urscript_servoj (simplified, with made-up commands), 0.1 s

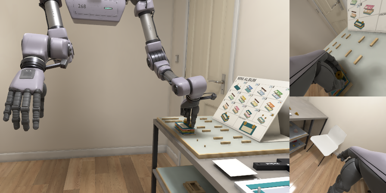R joints 21 -12 73 -14 -58 4, 607 -172 991, 0 0 -100, 100 0 0, 96, tips 15 -12 123, 26 105 124, 5 106 125, -16 106 122, -40 102 103. L joints 2 15 71 4 -109 161, 272 443 865, 0 0 -100, 97 -23 0, 30, tips 15 -25 125, 23 -70 126, 5 -69 125, -11 -40 66, -27 -38 59. Torso joints 749. Base. Camera 1258 -31 1154, -96 23 -15, 23 97 3
right: servoj([0.3676, -0.2145, 1.2785, -0.2444, -1.0079, 0.0730])
right: rq_move(0)
right: set_thumb([0.015, -0.012, 0.123])
right: set_index([0.026, 0.105, 0.124])
right: set_middle([0.005, 0.106, 0.125])
right: set_ring([-0.016, 0.106, 0.122])
right: set_little([-0.040, 0.102, 0.103])
left: servoj([0.0398, 0.2594, 1.2462, 0.0714, -1.9109, 2.8166])
left: rq_move(176)
left: set_thumb([0.015, -0.025, 0.125])
left: set_index([0.023, -0.070, 0.126])
left: set_middle([0.005, -0.069, 0.125])
left: set_ring([-0.011, -0.040, 0.066])
left: set_little([-0.027, -0.038, 0.059])
set_torso([0.749])
set_base([0.000, 0.000, 0.0000])

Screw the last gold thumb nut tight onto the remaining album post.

left: servoj([0.0407, 0.2543, 1.2441, 0.0671, -1.9098, 2.8169])
left: rq_move(209)
left: set_thumb([0.015, -0.031, 0.125])
left: set_index([0.021, -0.063, 0.126])
left: set_middle([0.005, -0.061, 0.126])
left: set_little([-0.028, -0.037, 0.059])
set_base([0.000, 0.000, 0.0002])
